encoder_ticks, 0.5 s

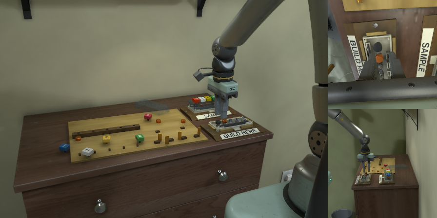R joints 6 15 12 122 -9 43 -79, 447 21 60, 0 -5 -100, 100 2 0, 25. Torso joints 564. Base. Camera -296 517 433, 86 -33 -38, -35 -94 2
2117,2223,2185,3438,1946,2541,1149,25,564,0,0,2048

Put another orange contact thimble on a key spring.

1994,2340,2218,3254,1938,2615,1290,29,564,0,0,2048
